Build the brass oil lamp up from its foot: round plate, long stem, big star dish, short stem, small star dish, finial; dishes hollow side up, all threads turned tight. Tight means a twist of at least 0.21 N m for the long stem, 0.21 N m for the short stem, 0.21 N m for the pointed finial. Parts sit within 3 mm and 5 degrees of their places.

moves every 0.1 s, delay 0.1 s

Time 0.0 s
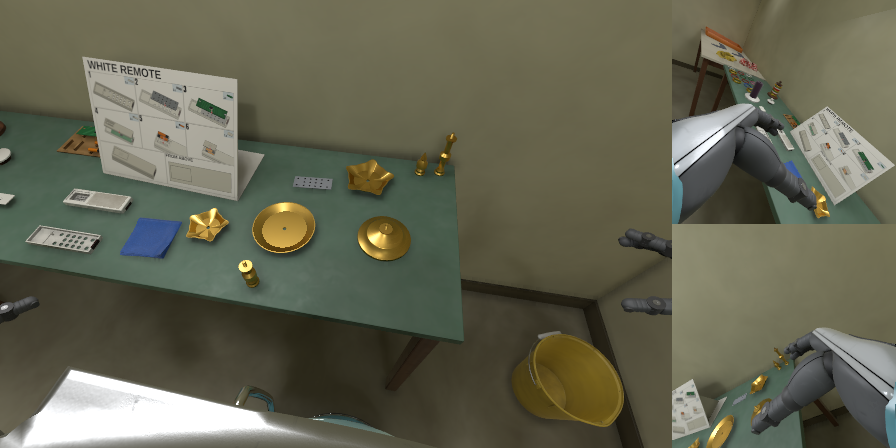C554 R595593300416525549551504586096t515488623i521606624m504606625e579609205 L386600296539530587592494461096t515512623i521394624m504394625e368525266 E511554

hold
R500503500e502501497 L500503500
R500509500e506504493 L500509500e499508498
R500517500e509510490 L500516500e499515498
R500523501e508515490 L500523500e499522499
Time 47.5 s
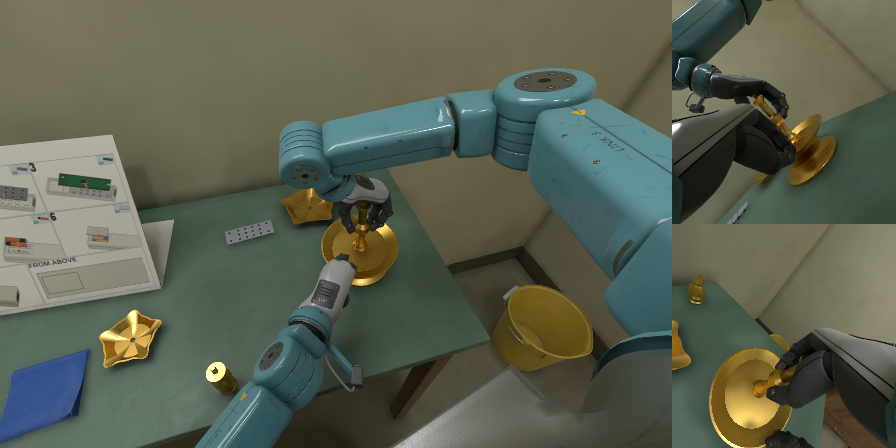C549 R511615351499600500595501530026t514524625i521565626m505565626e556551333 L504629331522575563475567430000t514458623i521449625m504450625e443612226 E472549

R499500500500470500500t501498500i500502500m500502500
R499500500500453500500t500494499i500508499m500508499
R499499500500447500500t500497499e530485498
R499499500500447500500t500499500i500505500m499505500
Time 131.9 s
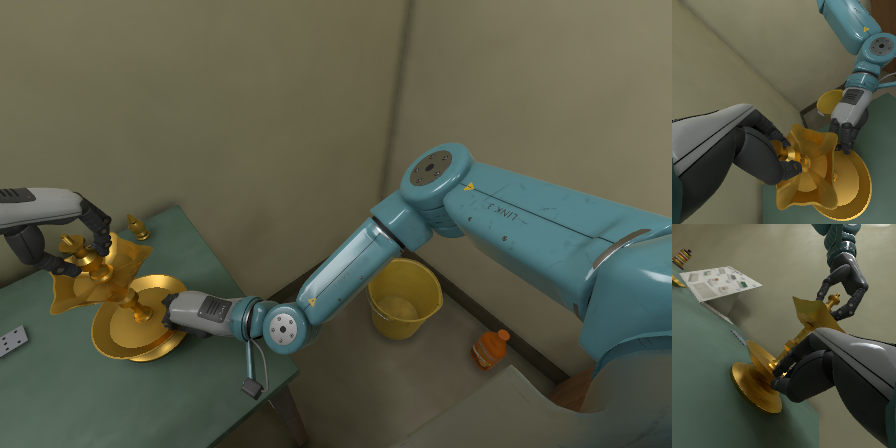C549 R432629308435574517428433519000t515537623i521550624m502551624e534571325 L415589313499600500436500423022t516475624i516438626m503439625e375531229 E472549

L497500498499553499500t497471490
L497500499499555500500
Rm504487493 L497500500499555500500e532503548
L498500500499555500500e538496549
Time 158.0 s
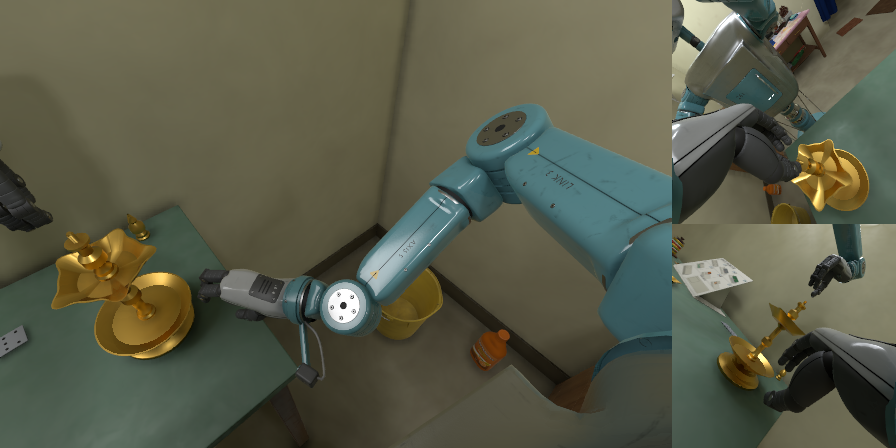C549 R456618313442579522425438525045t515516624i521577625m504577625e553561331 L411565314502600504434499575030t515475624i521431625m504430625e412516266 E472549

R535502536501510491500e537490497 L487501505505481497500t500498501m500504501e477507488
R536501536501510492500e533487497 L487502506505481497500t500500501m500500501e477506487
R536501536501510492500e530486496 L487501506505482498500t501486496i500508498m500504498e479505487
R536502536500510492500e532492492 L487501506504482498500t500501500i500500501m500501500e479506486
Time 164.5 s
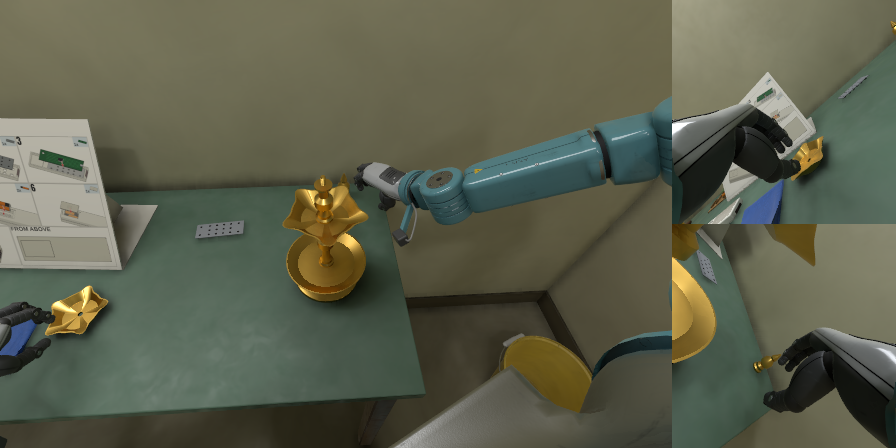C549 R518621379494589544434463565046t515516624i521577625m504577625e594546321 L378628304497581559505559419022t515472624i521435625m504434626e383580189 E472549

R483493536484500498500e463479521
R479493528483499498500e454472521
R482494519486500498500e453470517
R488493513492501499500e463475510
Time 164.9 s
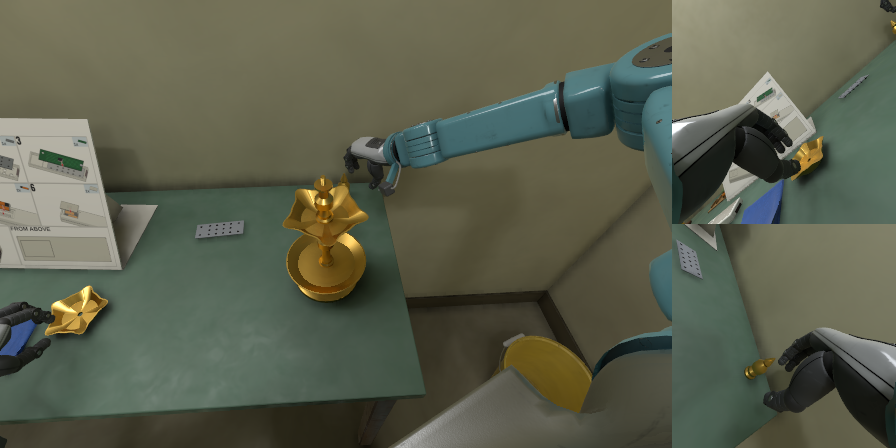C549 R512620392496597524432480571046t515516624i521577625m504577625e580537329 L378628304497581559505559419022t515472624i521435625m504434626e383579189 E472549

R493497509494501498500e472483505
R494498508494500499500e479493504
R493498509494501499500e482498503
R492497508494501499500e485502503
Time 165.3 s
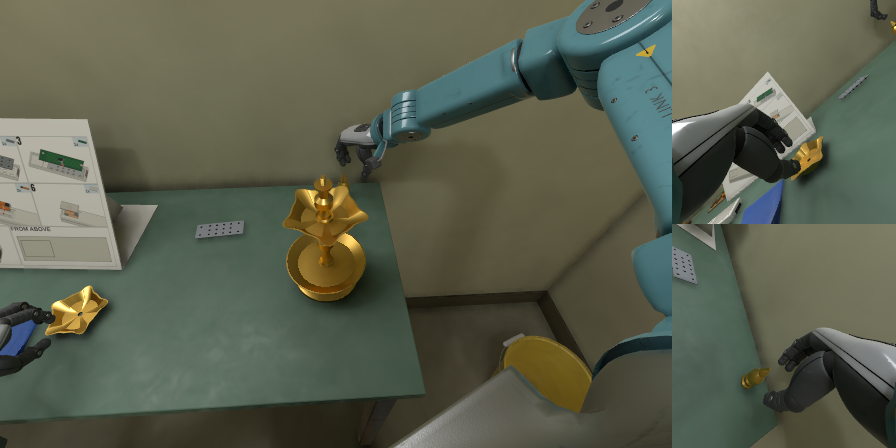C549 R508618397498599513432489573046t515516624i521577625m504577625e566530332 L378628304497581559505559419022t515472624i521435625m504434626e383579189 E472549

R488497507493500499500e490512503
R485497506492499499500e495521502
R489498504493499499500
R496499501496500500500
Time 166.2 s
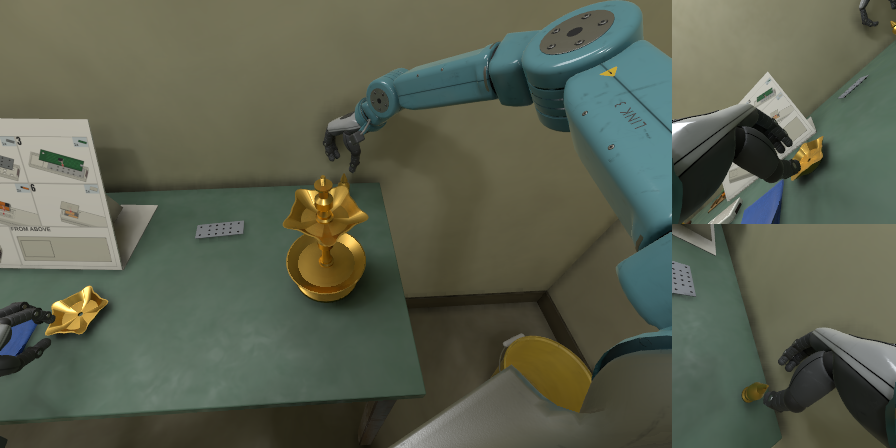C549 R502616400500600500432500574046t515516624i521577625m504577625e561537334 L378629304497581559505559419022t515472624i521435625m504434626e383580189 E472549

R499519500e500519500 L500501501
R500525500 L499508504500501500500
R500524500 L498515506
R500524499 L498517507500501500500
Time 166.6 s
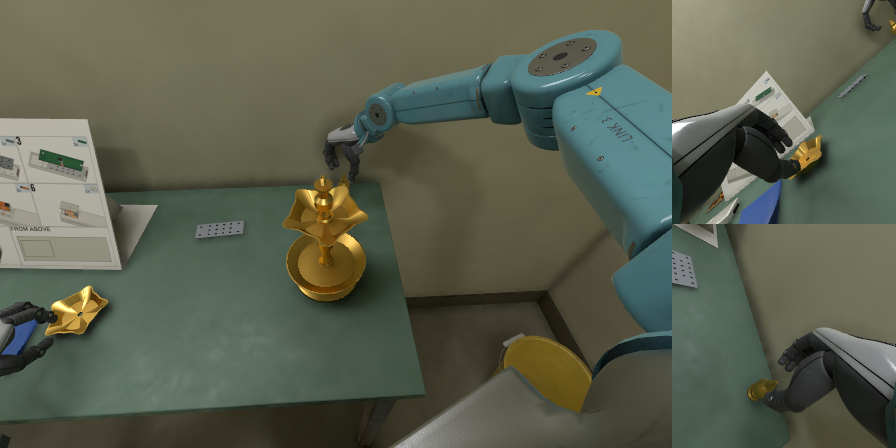C549 R502624400500600500432500574046t515516624i521577625m504577625e560543334 L378631305497581559504559419022t515472624i521435625m504434626e383581189 E472549

R500523500 L499515509
R499521500 L500514509
R500518500t501504500i500498500m500497500 L500513509t500497500i500503500m500503500
R500510500t501506500i500496500m500495500 L500510505t500495500i500505500m500506500
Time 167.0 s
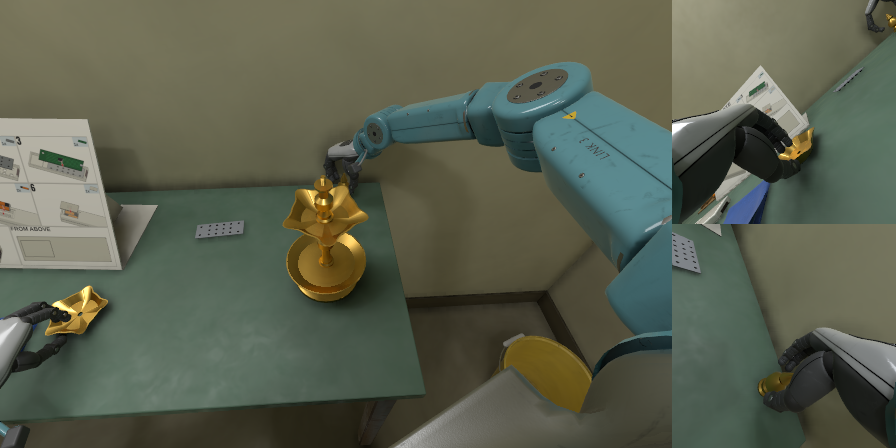C549 R502633400500600500432500574046t515516624i521577625m504577625e558550333 L378637308498581559504559419022t515472624i521435625m504435626e388588193 E472549

Rt500506500i500496500m500495500 L500506501t500495500i500505500
Rt500505500i500496500m500495500 L500504499t500497500i500505500m500506500
Rt500504500i500496500m500495500 Lt500503501i500505500m500506500
Rt500504500i500496500m500495500 Li500505500m500506500
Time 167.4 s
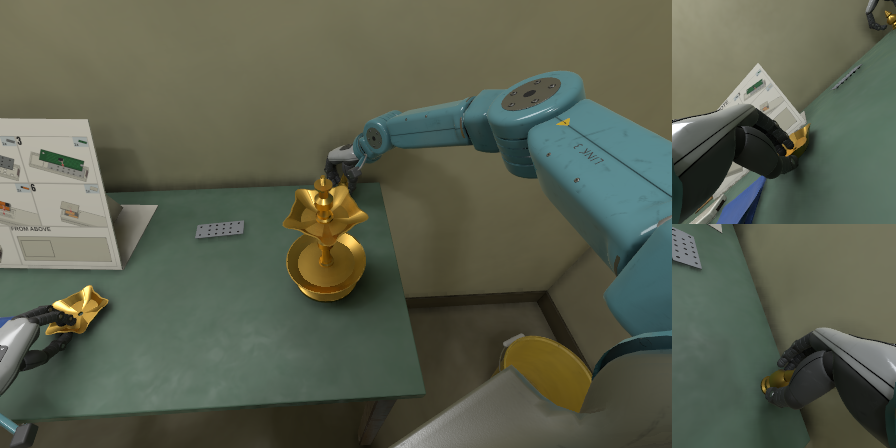C549 R502635400500600500432500574033t515523624i521572625m504571625e557552333 L378639309498581559504559419009t516465624i521441626m504442626e391591195 E472549

Rt500499500i500496500m500495500 Li500506500m500506500
Ri500496500m500495500 Li500506500m500505500
Ri500496500m500495500 Lt500499500i500502499m500502499
Ri500496500m500499500 Lt501488496i499508496m500504497
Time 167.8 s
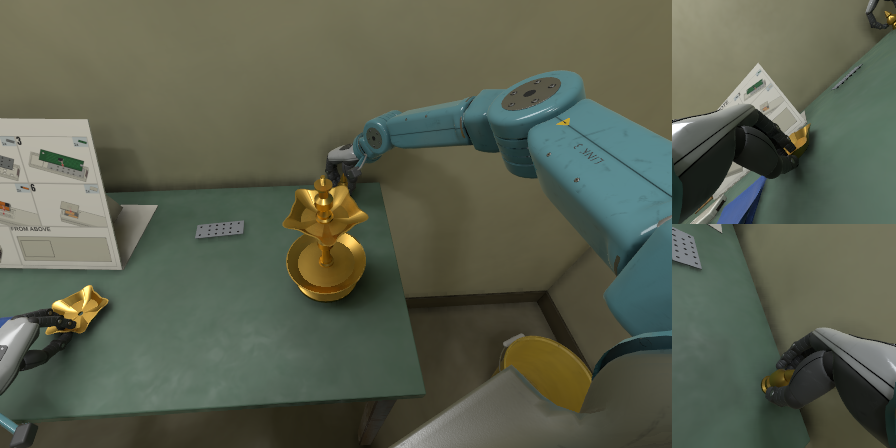C549 R502635400500600500432500574028t515523625i521567625m504565626e557552333 L378639309498581559504559419003t516465624i521447626m504448626e390591195 E472549

R500501500i500496500 Lt502478491i499513493m501508495
Ri500496501 Lt503474489i498517492m501510495
Ri500496500 Li498516492
R500498500i500494500m500501500 L500499500501500500500
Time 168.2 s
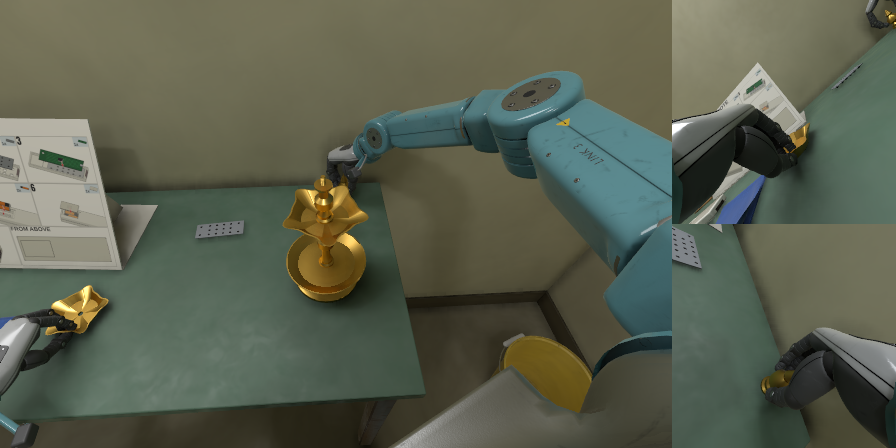C549 R502635400500600500432500574027t515522625i521563626m504565626e557552333 L378640309497581559504559419000t516462623i523450624m504449625e391592195 E472549

R500488500t500507499i500496499m500498499 L501490500505500500500t502475489
R501477499t501515497i500492497m500495498 L500480500510500500500
R504471495501498501500t501517496i499492496m500494498 L500474498513500501500
R507470489502496502500t501515496i499491497m500494498 L500471498514500501500
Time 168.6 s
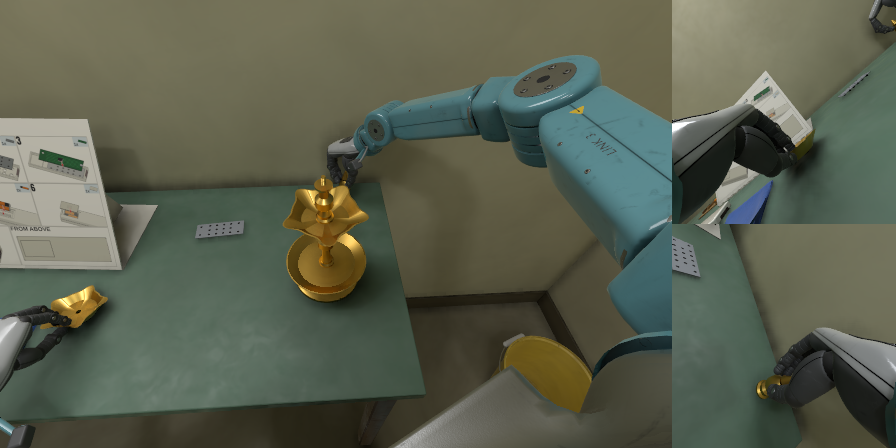C549 R502629400500600500432500573013t516531623i521556624m504562624e559549333 L378634309498575566504566425000t516461623i522449624m504449625e395595193 E472549

R514472481503493503500t501512497i499492498m500495499e540481493 L500468498515500501500e523517496
R519475472505490505500t499492503i501506503m500501502e552487487 L501466498515502501500e520513499
R523475465507487506500t499495504i501503503m500504502 L509464499512506500500e506504498
R524473461507486507500t499497503i501501502 L519463502507510500500
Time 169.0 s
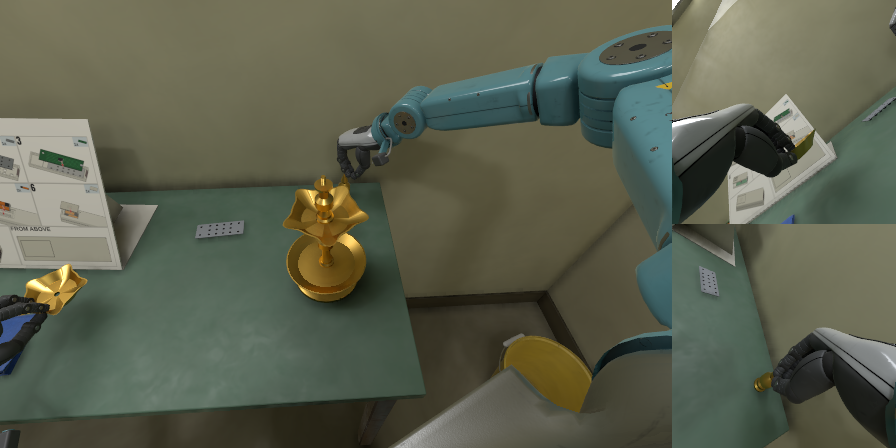C549 R508617391494600507424491565005t516536623i521554624m504558624e575540331 L378620309498559580501580441000t516461623i522449624m504449625e404602191 E472549

R525474460506485507500t500503501i500496501 L531466505503512500500
R526474461505485507500t500506500i500496500m500501500 L541470507501512500500
R526473461505485508500t500506500 L548473508501512500500
R526474461504485508500t500505500 L549474508501512500500
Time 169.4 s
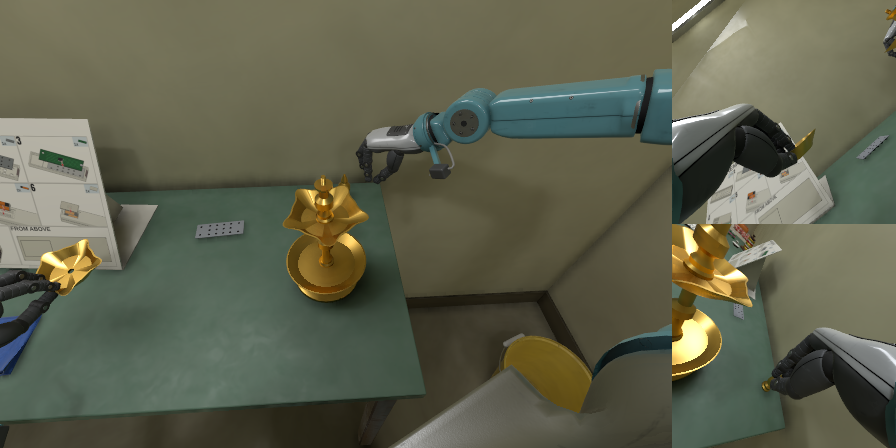C549 R519605374481597514414477546003t515538625i521551626m504562625e599539318 L393606311512556582492583444000t516461623i522449624m504448625e399598189 E472549

R527474462502485508500t500505499i500496499m500498500 L549475508500511500500e479482508
R527474462501485509500t502516494i499489495m500494498 L548474509500511500500e476479513
R526474462501484510500t503525488i498482491m501490496 L548474509500511499500t503476489m500510494e478479519
R526474463500484510500t503519492i498487494m500494498 L549475509500512499500e479478524
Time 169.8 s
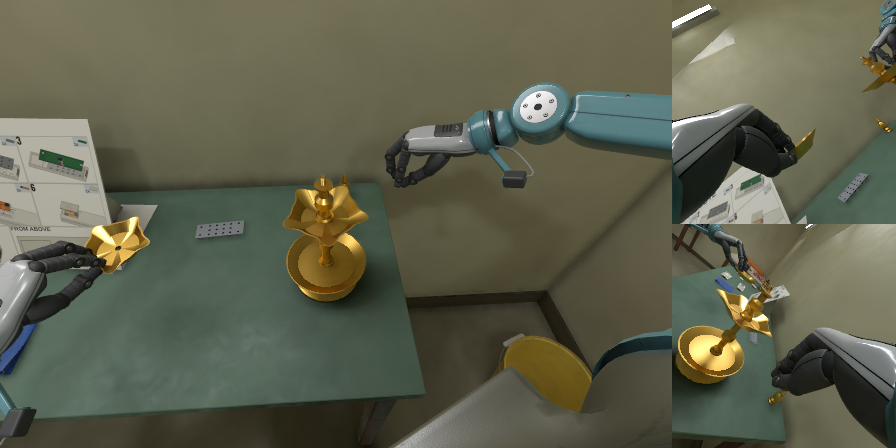C549 R529594358467593512410465526000t514543624i522550625m504558624e615542301 L415595315525556579482583447000t516461623i522449624m504448625e390591193 E472549

R525474466499485509500t502508497i499493497m500500501e515507467 L549475509500512500500
R523477469499487509500t502498500i500499499m500504502 L549474509501511500500
R517483475499489507500t502498500i500499499 L548474508501511500500
R512488483499492505500 L549474508500512500500
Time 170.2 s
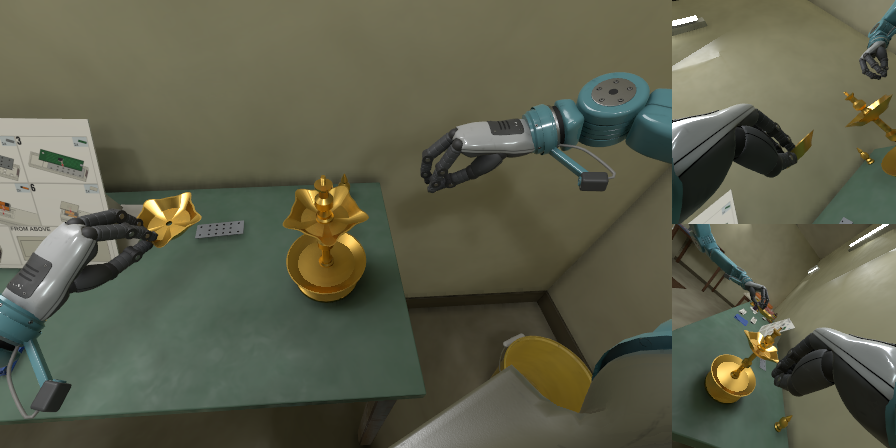C549 R539584343453588505412453508000t513543623i521551625m504557624e623544286 L436584318538556574474583451000t516461623i522449625m502449625e381580205 E472549

R507493491i500498500 L549475509500512500500
R503497497500498501500 L548475510500511500500
L549475511500511500500
Rt501500501i500501500m500496501 L549476513500510500500
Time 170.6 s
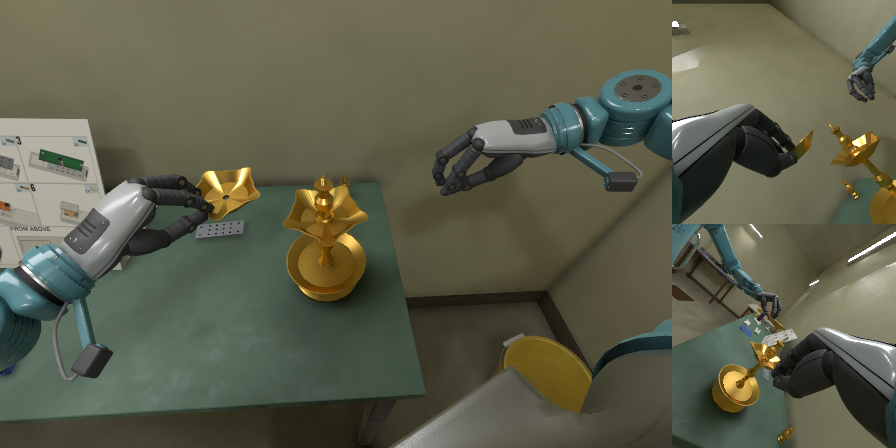C549 R541581340450587502413450502000t513542623i522551626m504558625e624545282 L457574322550556566466583455000t516461623i522449625m502449625e378567223 E472549

Ri500501500 L548478516500509500500
Rm500495500 L546480519500508500500
Rt501500500i500499500 L540485519500507500500
Rt502509496i499492497m500496498 L531491517500505500500
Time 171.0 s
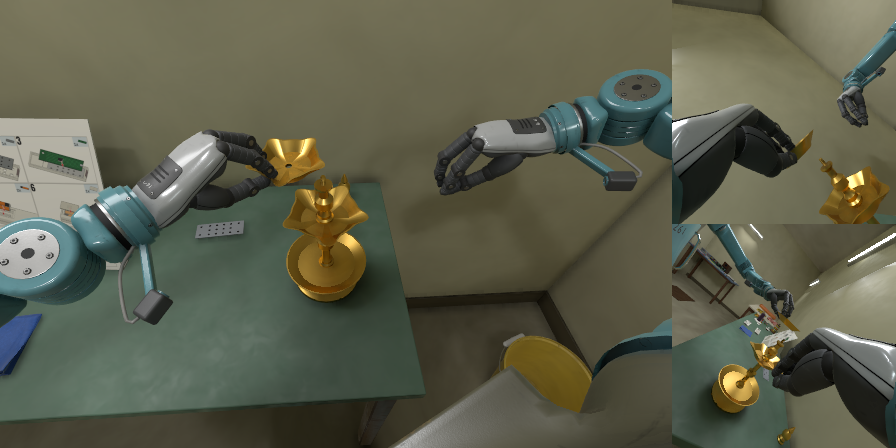C549 R541581340450587502413450502000t513542624i522552626m504554625e624545283 L478565329558556559461583460000t516461623i522449625m502449625e384557243 E472549

Rt504521491i498484493m500494496 L520499511
Rt504523490i498483492m500493496 L511506506501501500500
Rt503513495i498490496m500497498 L504507502501501500500
Rt502503499i499497499m500499500 L501504501
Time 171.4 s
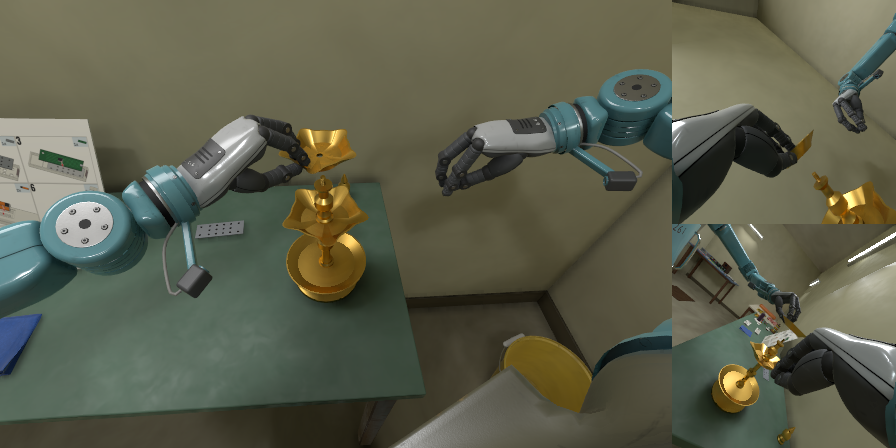C549 R541581340450587502413450502000t513546622i521549625m504552624e624545283 L486566333560556557459583461000t516461623i522449625m502449625e391556252 E472549

Rt502497500i501499500m500501501 Lt502476489i497517491m503510494
Ri500499500
hold
hold
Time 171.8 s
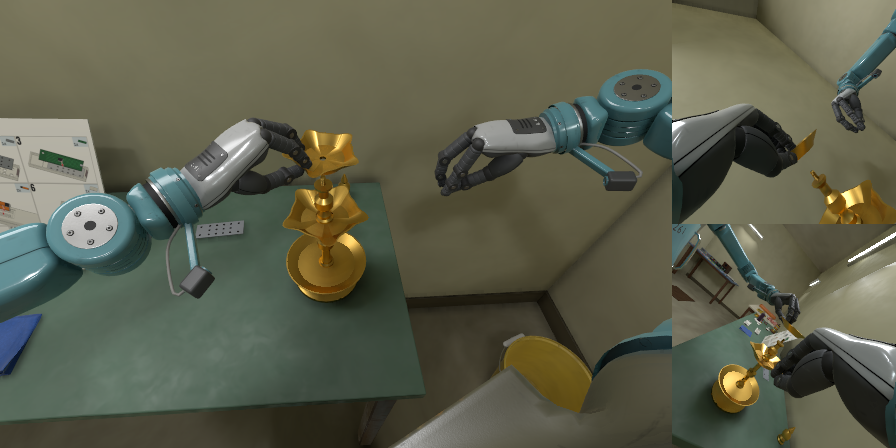C549 R541581340450587502413450502000t513543623i523550626m504553625e624545283 L486566334560556557459583462000t516461623i523449624m506448625e391558252 E472549

hold
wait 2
L500499499
hold
hold
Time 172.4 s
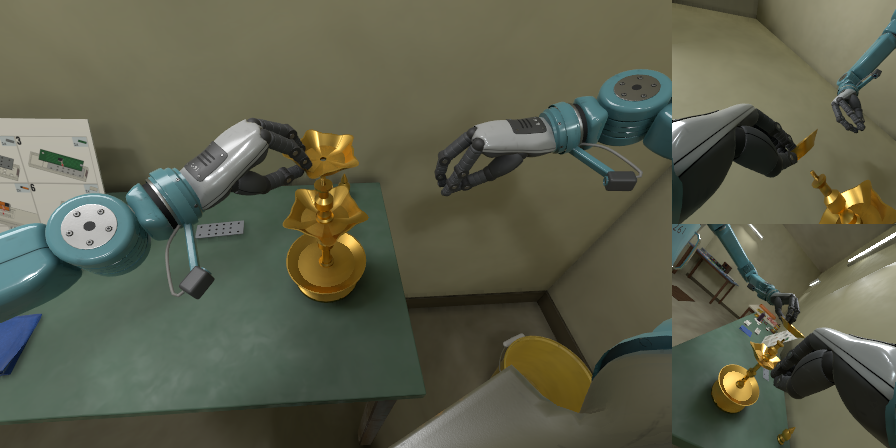C549 R541581340450587502413450502000t513542623i523550626m504553625e624545283 L486566333560556557459583462000t517461623i524449624m506448625e391558252 E472549

hold
L499507501
L499514503
Ri499499499 L500515502
Rt502501500 L500510501
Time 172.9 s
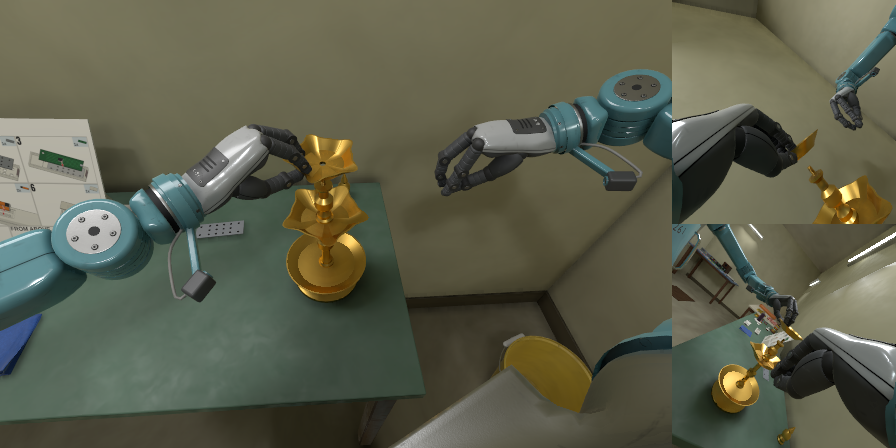C549 R541581340450587502413450502000t513542623i523550626m504553625e624545283 L486569334560556557459583462000t517461623i524449624m506448625e392561252 E472549

L500506500
Ri500499500
Lt503476489i496517491
hold
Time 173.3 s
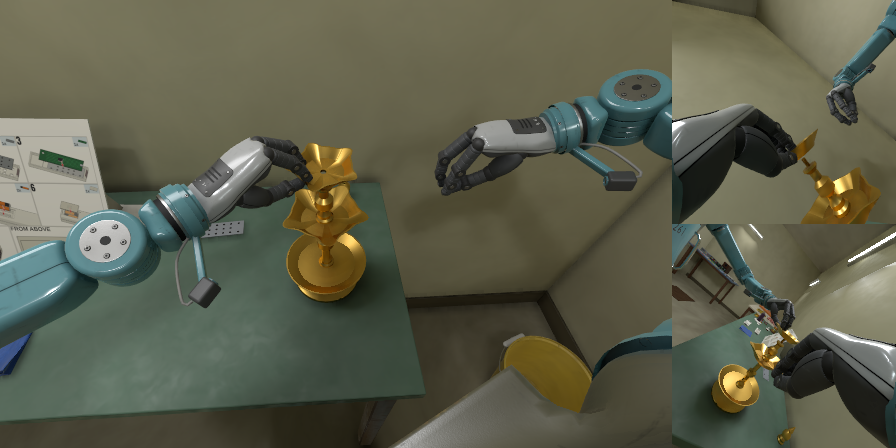C549 R541581340450587502413450502000t513543623i522550625m504553625e624545283 L486572334560556557459583462000t517461623i524449624m506448625e393565251 E472549

Rt501501500
hold
hold
L500502500
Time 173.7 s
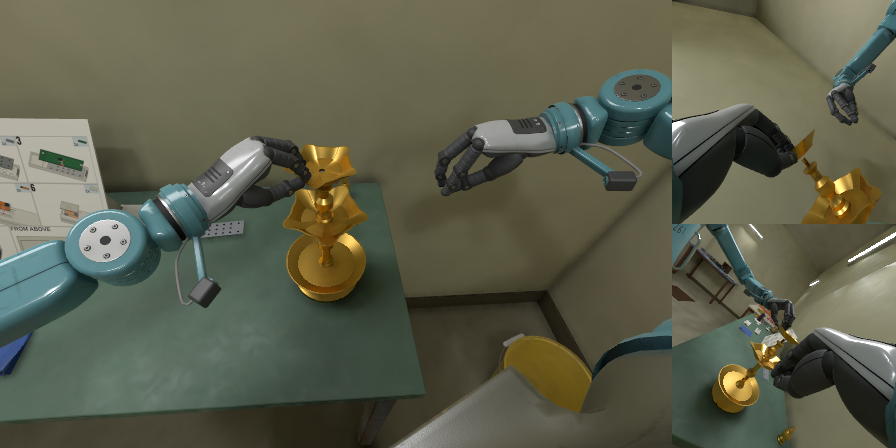C549 R541581340450587502413450502000t513543623i522550626m504553625e624545283 L486572334560556557459583462000t516461623i520449625m506449625e393564251 E472549

L501504500
L502504500
L502502500
L501501500
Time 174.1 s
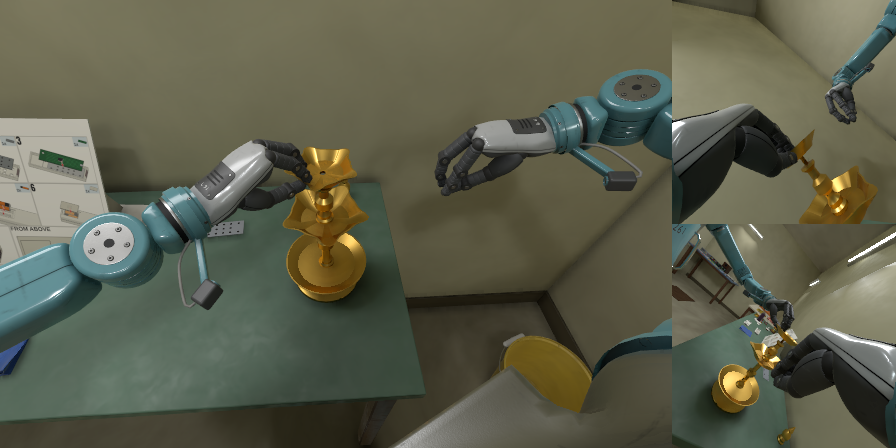C549 R541581340450587502413450502000t513543623i522550626m504553625e624545283 L486573334560556557459583462000t516461623i520448625m506449625e393566251 E472549

Rt502502500 L500501501
L499501501
Ri499498499 L498501501
L497501500
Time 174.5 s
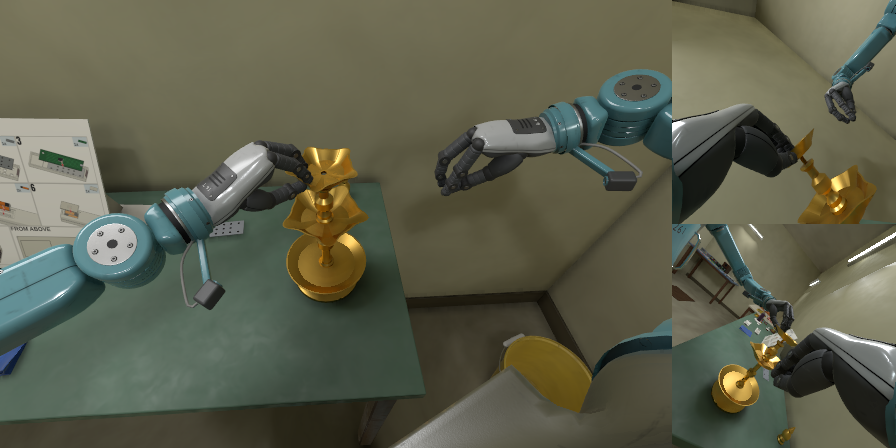C549 R541581340450587502413450502000t513543623i522550626m504553625e624545283 L486574334560556557459583462000t517461623i520448625m506449625e394567251 E472549

L498501499
L499501498
L500501498
L501501498
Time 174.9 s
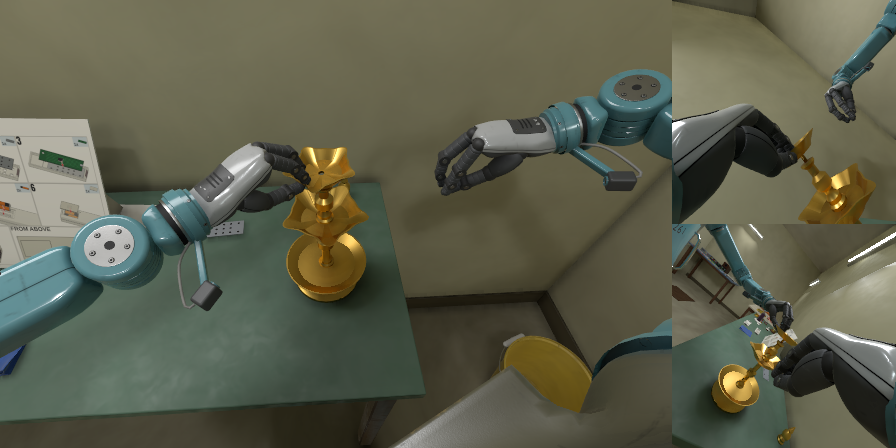C549 R541581340450587502413450502000t513543623i522550625m504553625e624545283 L486574334560556557459583462000t517461623i520448625m506449625e393567250 E472549

Rt501501499 L502501499
L501502500
L501504501
L500506501
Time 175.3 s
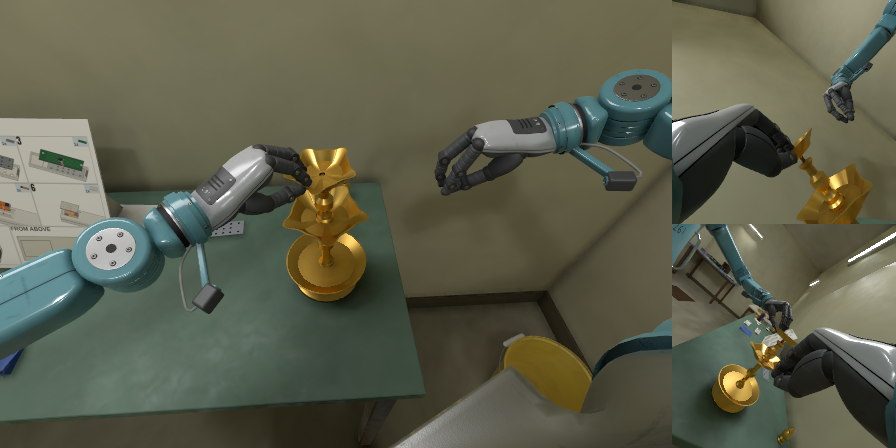C549 R541581340450587502413450502000t513543623i522550625m504553625e624545283 L486575334560556557459583462000t517461623i520448625m506449625e393568250 E472549

Ri500499500 L500507501
L500504501i499517492
L500502500
Ri500498499
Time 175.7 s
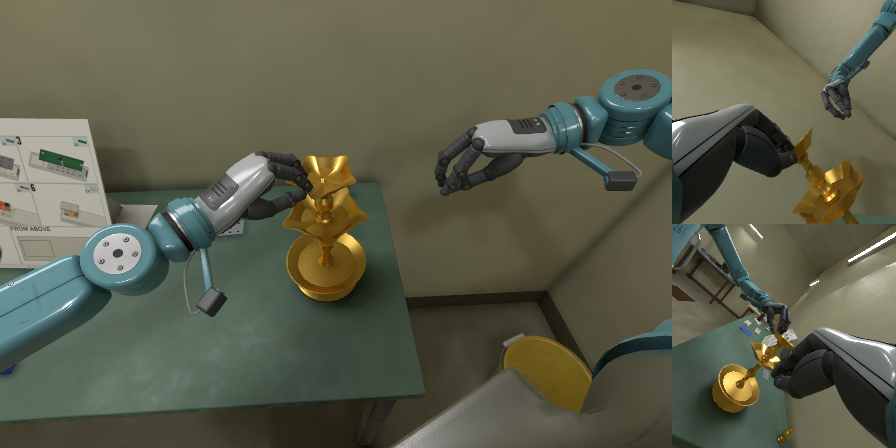C549 R541581340450587502413450502000t513543623i522551626m504553625e624545283 L486578334560556557459583462000t517461623i521448625m506449625e395571249 E472549

hold
Rt502501500
hold
R499501501500501500500 Lt502482493i499513494m499508496
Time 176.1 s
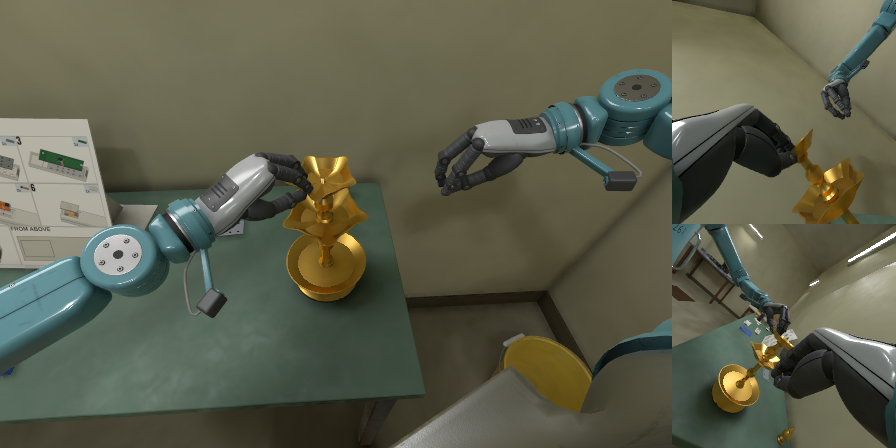C549 R541581340450587502413450502000t513543623i522550625m504553625e624545283 L486578334560556557459583462000t517461623i521448625m506449625e395571249 E472549

R494505509500504498500t501494501i500505501m500506500 Lt501494498i499504498m499503499
R487511519499507495500t501482502i502517502m500516501 L499499499t500501500i499499500m500499500
R480517529499511493500t501477501i501524501m500520500 L492494493t500501500i499499500
R476520535499514491500t501479500i499521499m500513499 L485488486t500499500i500501500
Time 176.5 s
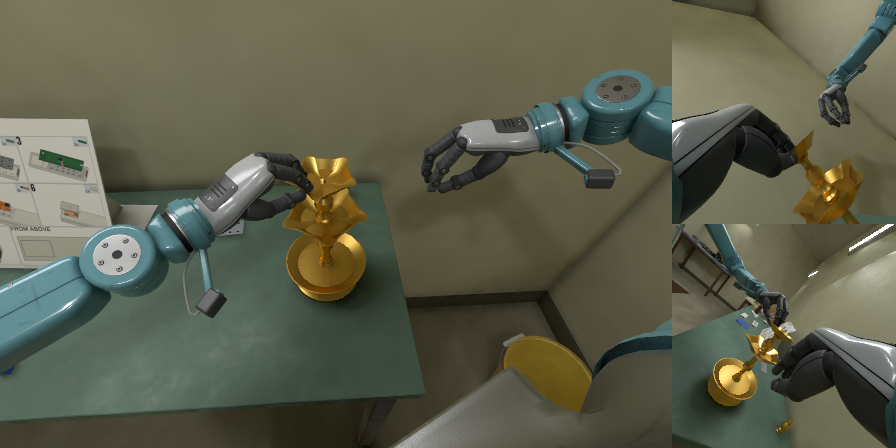C549 R537584346455589504411454509015t514532624i523560627m504564626e622544286 L486577334560556557459583462001t517463623i521447625m506447626e394571249 E472549

R473522538499516490500t501488500m500510499 L479484479498499501500t500500499i500500499
R472522540499516490500i498505499 L479483475496498502500t499506500i500493500m500492500e473460484
R472523541498516490500m500504501 L485492475493495506500t499512501i500487500m499488500
R472523541498516490500 L492503476489492509500t499510502i500488501m499488501
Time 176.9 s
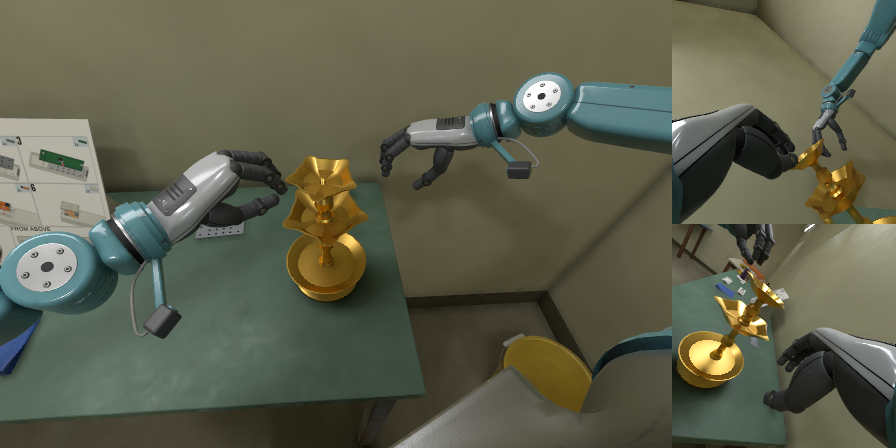C549 R527594362470595510410468530045t515516624i521577626m504577625e615541301 L478571325557559556458580458006t517465623i521444625m506444625e385559243 E472549

R472523542497516491500e461491541 L494510477487490510500t499505501m498493500e501421507
R472523542496517491500 L495512479487490511500e511425509
R473523543495517491500 L495510483490491510500e516439509
R473523543494516492500 L496507487493493508500m500499500e517457507
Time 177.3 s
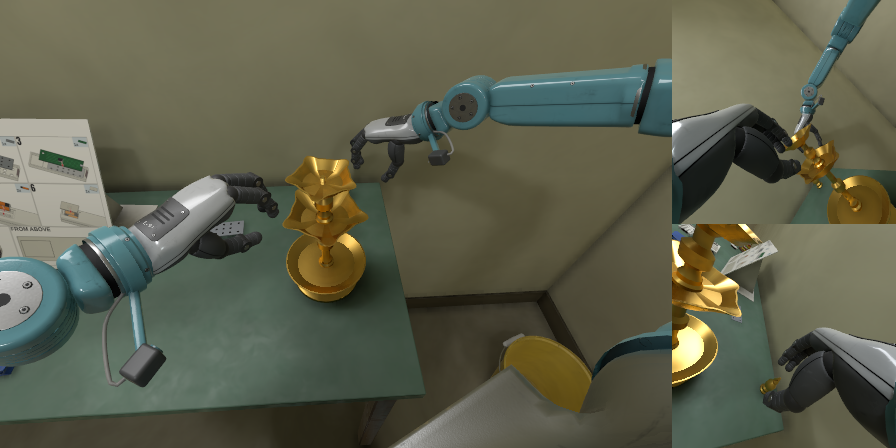C549 R515604379485598509417482552046t515516624i521577626m504578626e598538319 L474576315540576551455565439023t515472624i521434625m504434625e384529245 E472549

R475523542494515492500 L498504492495496504500e512474504
R476520538495514492500 L500501497498499502500e507484502
R482517530496512494500 L500501499499500501500e503494501
R487511522498509496500
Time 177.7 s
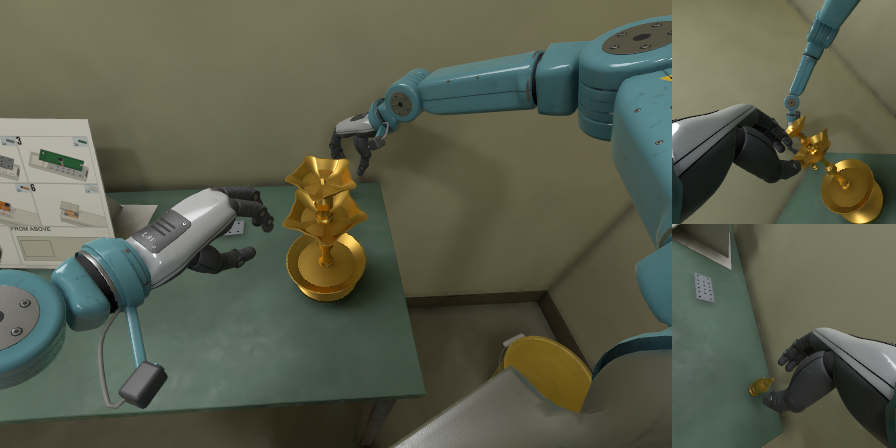C549 R505613395497600502428497569046t515516624i521577626m504578626e574538331 L473577312533581549455559433024t515472624i521434625m504434625e389516247 E472549

R494505512499505498500
R498503504
hold
hold
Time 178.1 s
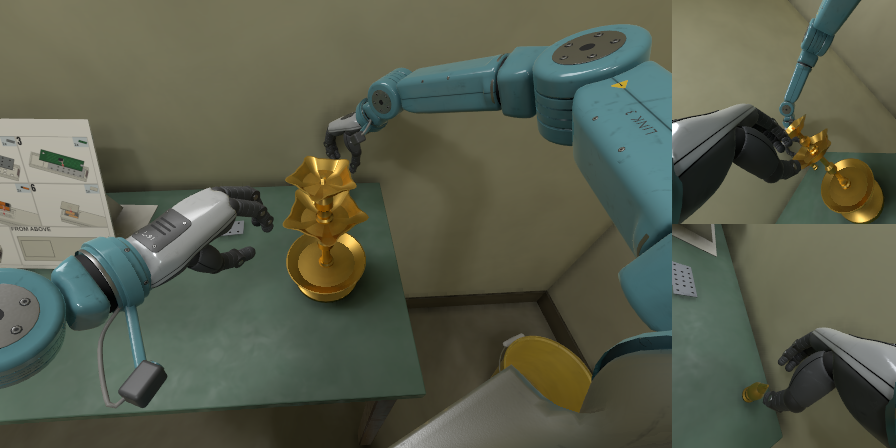C549 R502616400500600500432500574046t515516624i521577626m504578626e564541333 L473577312533581549455559433024t515472624i521434625m504434625e389516247 E472549

R500500500
hold
R500502500
R500510500
R500518500
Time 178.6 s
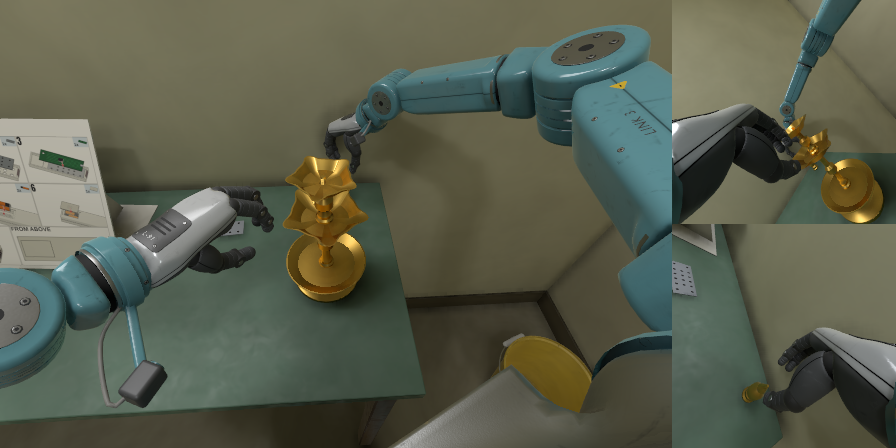C549 R502617400500600500432500574046t515516624i521577626m504578626e564541333 L473577312533581549455559433024t515472624i521434625m504434625e389516247 E472549

R500523499
R500524500
R500524500
R500524500
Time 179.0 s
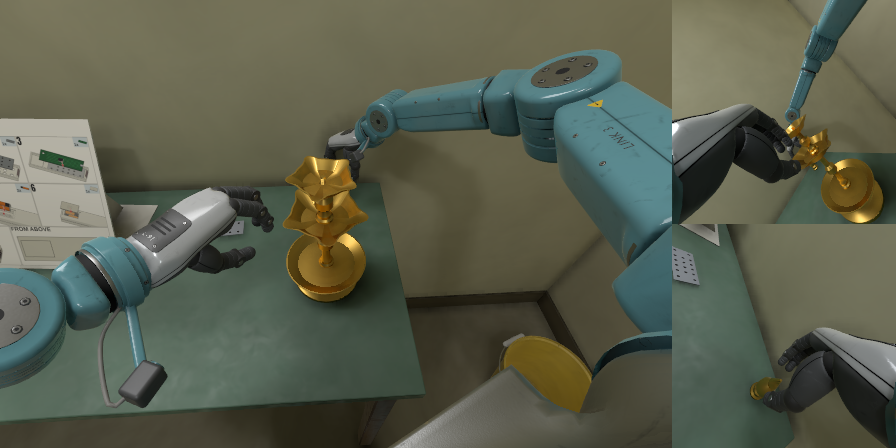C549 R502626400500600500432500574046t515516624i521577626m504578626e562547333 L473577312533581549455559433024t515472624i521434625m504434625e389516247 E472549

R500521500
R500517500
R500510500
R500504500
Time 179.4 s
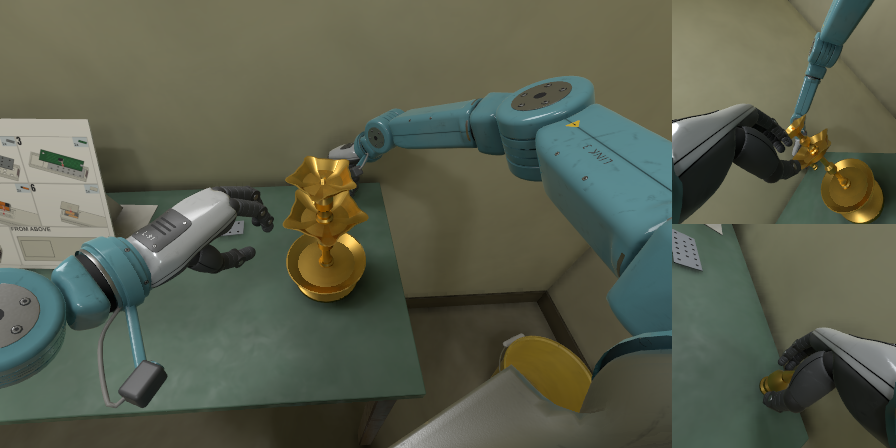C549 R503635400500600500432500574046t515516624i521577626m504578626e560553333 L473577312533581549455559433024t515472624i521434625m504434625e389516247 E472549

hold
Rt500504500i500497500m500497500
Rt500506500i500495500m500494500
Ri500495500
Rt500505500i500495500m500494500
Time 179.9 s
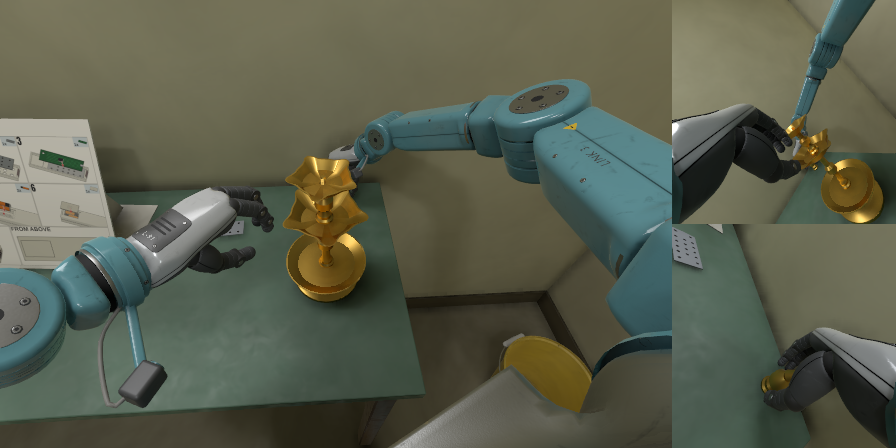C549 R502635400500600500432500574040t515519624i521574626m504575626e559554333 L473577312533581549455559433024t515472624i521434625m504434625e389516247 E472549

Rt500504500i500495500m500494500
Rt500504500i500495500m500494500
Rt500504500i500494500m500494500
Rt500499500i500494500m500494500
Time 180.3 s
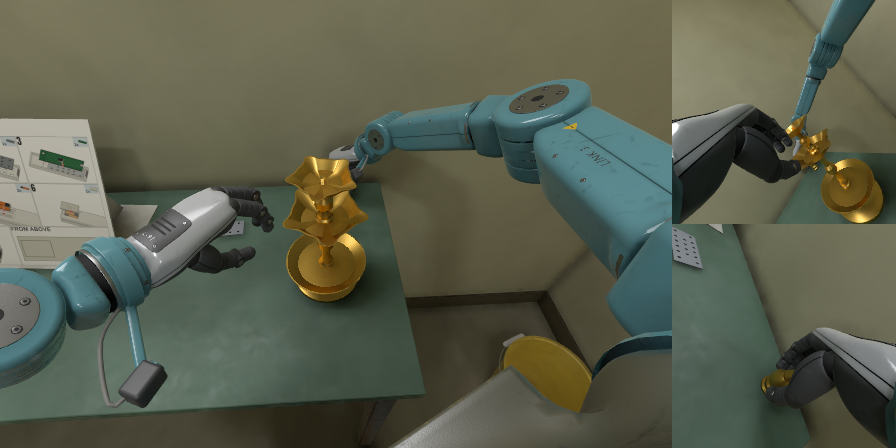C549 R503635400500600500432500574029t515524625i521568626m504567626e559554333 L473577312533581549455559433024t515472624i521434625m504434625e389516247 E472549

Ri500494500m500497500
Rt500503499i500499499m500498499
Rt501511498i500497499m500498499
Rt501518496i500494498m500496498
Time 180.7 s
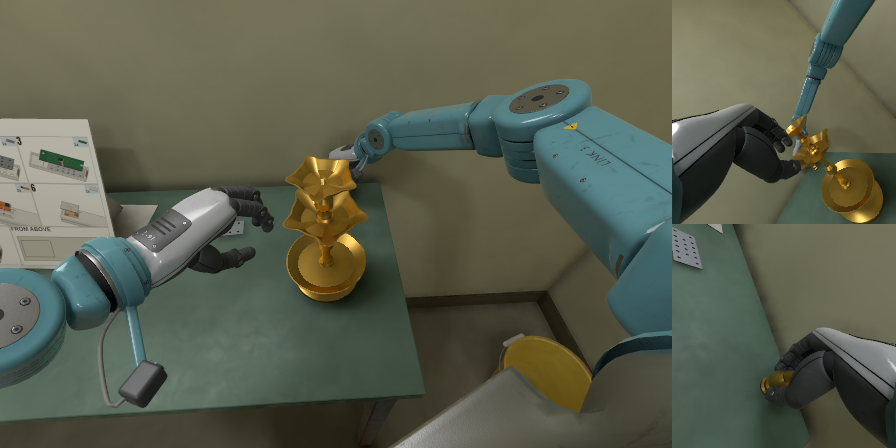C549 R503635400500600500432500574025t515523625i521563626m504563626e559554333 L473577312533581549455559433024t515472624i521434625m504434625e389516247 E472549

Rt501520495i500490497m501494498
Rt501518495m501493497
Ri499489496
hold
